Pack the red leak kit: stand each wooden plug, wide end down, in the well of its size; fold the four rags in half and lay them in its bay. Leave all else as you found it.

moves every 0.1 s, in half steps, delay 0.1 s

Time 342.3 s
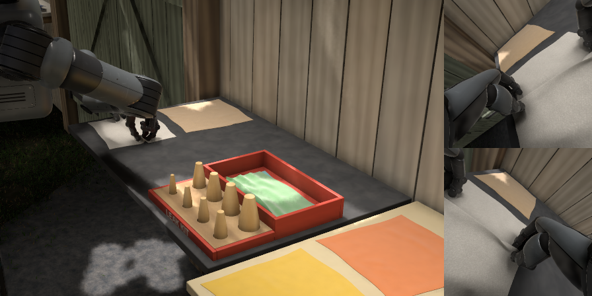C524 R438677676501600501587498550008t518534622i524554624m506563623r487541561e451611581 L413675719500600500413500450014t517463625i526429625m506436624r487460567e308601691

Rt500503499i500494498m500497500r500501498 Lt501494498i500504499m500501500r500500499
Rr500501498 Lt501492497i500506499m500504499r500500497
Rt500503499m500498500 Lt501492497i499506499m500505499
Ri500495499r500501499 Lr500500497
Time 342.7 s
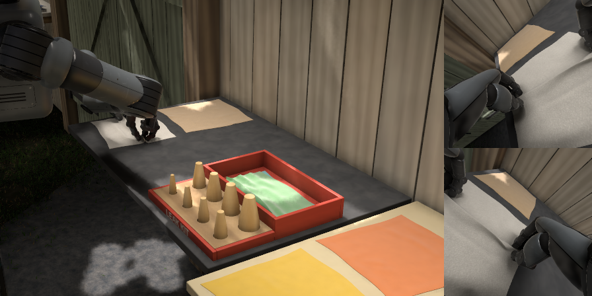C524 R438677677501600501587499550004t518536622i524552624m506561623r487541558e451611581 L414675719500600500413500451003t517453623i526430624m506437624r487460566e308601691

R499504499 Lr500500497
Rm500499500r500501499 Lr500500497
R500504500t500504499i500495498 Lr500500497
Lr500500497
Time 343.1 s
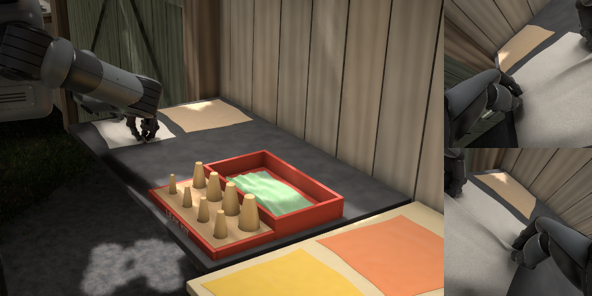C524 R438677677501600501587499550003t517536622i524551624m506559623r486542557e451611581 L414675719500600500413500451000t518451622i526431624m506439624r487460562e308601691

R500504500m500499500
R500504500i500495499 Lr500499497
hold
R500504500 L497506500
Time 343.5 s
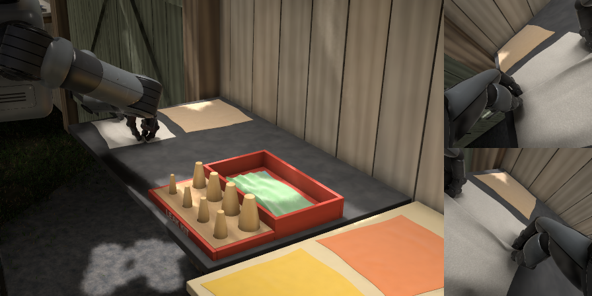C524 R438677677501600501587499550003t517535622i524550624m506558623r486543556e451611581 L414675719500600500413500451000t518451622i526431624m506439624r487460559e308601691

Rt501506499i500495498m500499500 Lr500499499
R500504500 Li500505499
Lr500498499
hold
Rm500499500
hold
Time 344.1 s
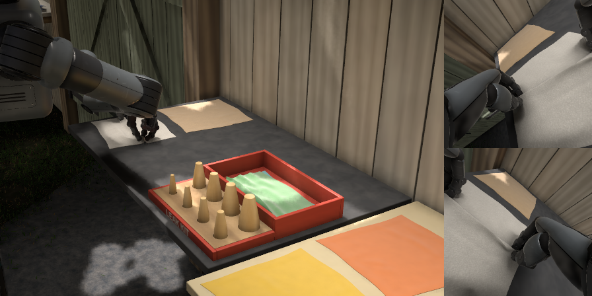C524 R438677677501600501587499550002t517535622i524550624m506557623r486543556e451611581 L414675719500600500413500451000t518451622i525432624m506439624r486457556e308601692

Ri500494498
Lt500496498
Rt501506499
Rt501507498
Rm500499500
Rt501508498i499493497 Lm500503499
Rt501513496i499490496m500497499r500500501 Lt501491496i499507499m500506498r500501501
R500502500t502516494i499489495m500496498 L497504500t501488495i499508498m500507497
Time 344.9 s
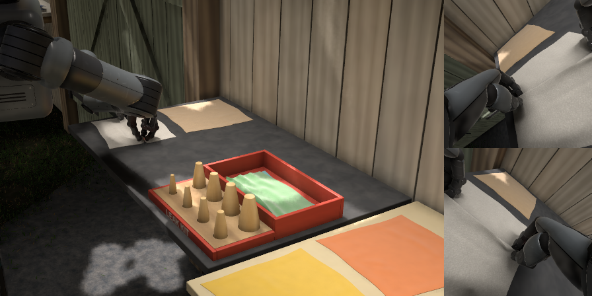C524 R438677677501600501587499550001t517535623i524549625m506556623r486543556e451611581 L414675719500600500413500451000t518451622i525433624m506439624r486457556e308601692

L497502500
R500500500t502516495m500497499 L497500500
R500498500r500500499
L499498501r500499499
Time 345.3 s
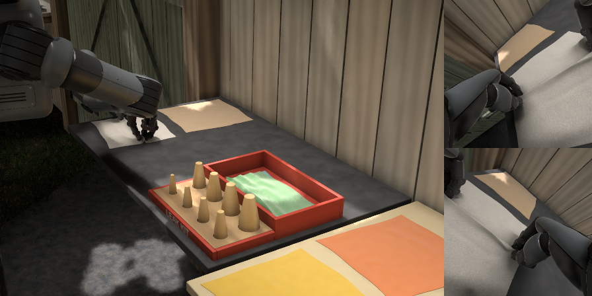C524 R438676677501600501587499550000t517537623i524550625m506553622r486543557e451611581 L413675719500600500413500451000t518450622i525434624m506439624r486458557e308601692

R501496499 L500496500
R501492499t502515494 L500492500
R500488500 L500488500
R500486500m500498499 L500486500
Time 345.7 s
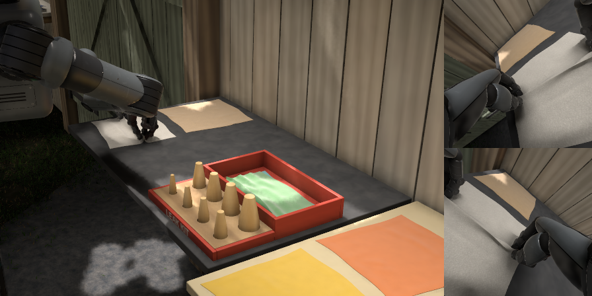C524 R438675677500600501587499550000t517537623i524550625m506553622r486543556e451611581 L413674719499600500413499451000t518450622i525434624m506439624r486457556e308600692

R500484500 L500482500
R501480499e507488502 L500480500
R501480499e507488502 L500480500
R500482500e506490500 L501482499
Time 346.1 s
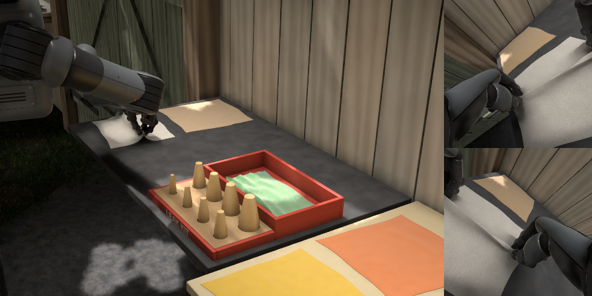C524 R438671677501600501587499550000t516537622i524550625m506553622r486543556e452609581 L413670719500600500413499451000t518450622i525434624m506439624r486457556e307598692

R500486500 L500484500
R500488500 L500490500
L500496500
L500498500
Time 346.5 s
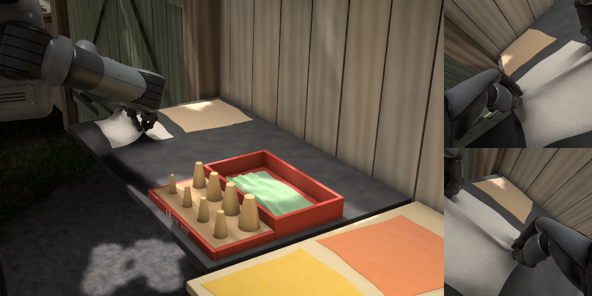C524 R438668677501600501587499550000t516537622i524550625m506553622r486543556e453608581 L413668719499600500413499451000t518450622i525434624m506439624r486457556e307596693

hold
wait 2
R500496500 L500496500
R500492500 L500492500
R503486500 L503486500
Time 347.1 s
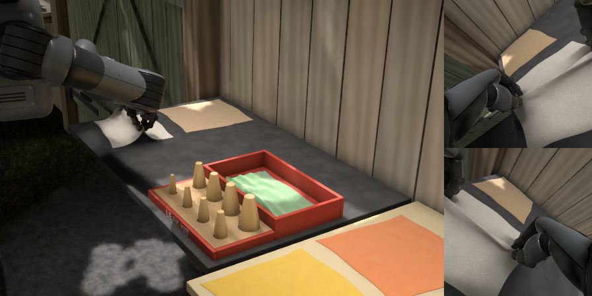C524 R438668677501600501587499550000t516537622i524550625m506553622r486543556e453608581 L413667719499600500413499451000t518450622i525434624m506439624r486457556e307596693

R504480502 L503480500500498500500
R508472503 L504474502
R508466503 L506466503
R510458505 L507458502
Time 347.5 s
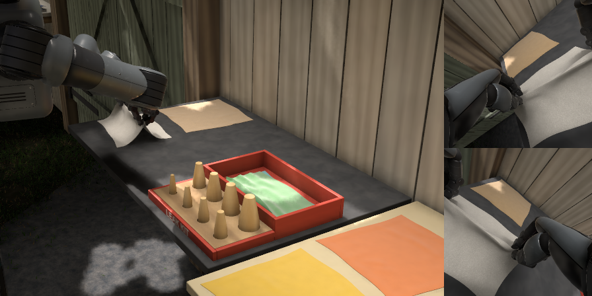C524 R439663678501600501587499550000t516537622i524550625m506553622r486543556e454606581 L414662719500600500413500450000t518450622i525434624m506439624r486457556e307594693

R514450506499498501500 L508452503e500492503
R522444509 L515446505e506508503
R528440509 L521442508e511502512
R535440511 L529440508e519492523
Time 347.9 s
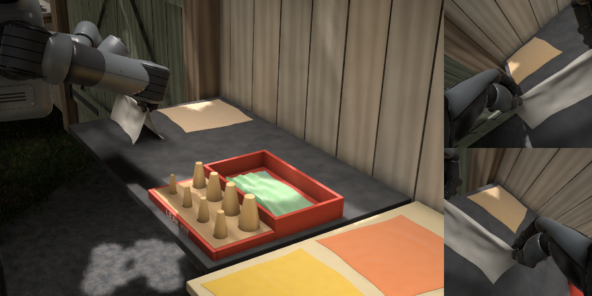C524 R442654679500600500586500550000t516537622i524550625m506553622r486543556e456602581 L416653720500600500413500450000t518450622i525434624m506439624r486457556e307593694

R543444511 L539442507e529486534
R556454505 L552452503501498499500e542484543
R567468498 L562464497e553482549
R572480493 L570478490500500500500e562476552
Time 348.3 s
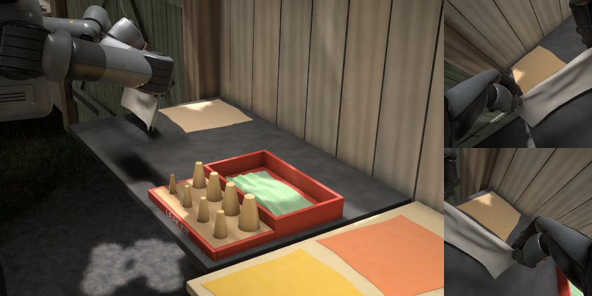C524 R453641681500600500586500550000t516537622i524550625m506553622r486543556e459597581 L426640721500600500414500449000t518450622i525434624m506439624r486457556e313590701

R574488488 L573488487
R576494484e519488471 L574494486
R574498483e518488472 L574496486
R571500483e515490475 L573496484501500499500
